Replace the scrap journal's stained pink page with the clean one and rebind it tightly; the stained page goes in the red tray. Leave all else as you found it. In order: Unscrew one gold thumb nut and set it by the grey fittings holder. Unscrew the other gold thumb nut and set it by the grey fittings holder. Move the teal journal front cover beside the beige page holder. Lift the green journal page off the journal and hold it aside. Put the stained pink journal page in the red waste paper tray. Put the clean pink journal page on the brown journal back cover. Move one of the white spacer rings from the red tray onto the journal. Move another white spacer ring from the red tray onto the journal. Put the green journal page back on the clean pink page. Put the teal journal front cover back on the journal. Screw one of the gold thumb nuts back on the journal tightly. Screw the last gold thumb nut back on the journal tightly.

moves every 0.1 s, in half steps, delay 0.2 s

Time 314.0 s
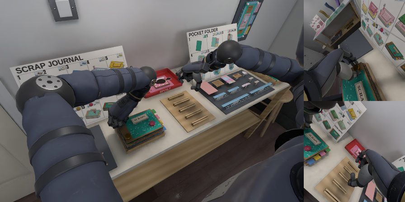C544 R544606386500600500429501570024t517520606i517574608m507544574r490540566l478539560e640575367 L477629353500600500584500554020t515471625i524437625m507437625r490460566l478461560e454555307

Lt502481494i498511497m500508497r500500497l501500497
L498500498t502480493i498512496m500508497
Lt502479493r500500497l500500498
Lm500508497r500500497l500500498
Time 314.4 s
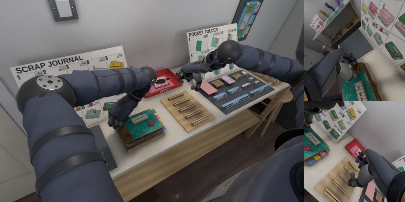C544 R544606386500600500429501571024t517520606i517574608m507544574r490540566l478539560e640575367 L477629353500600500584500554017t515470624i523437625m506438624r490460562l479461556e454555307

Lt502476491i498513495m500509496l500500498
Lt502474490i498514495m500510496r500499497l500499498
L500498500500524500500l500499498
L498498500500568500500
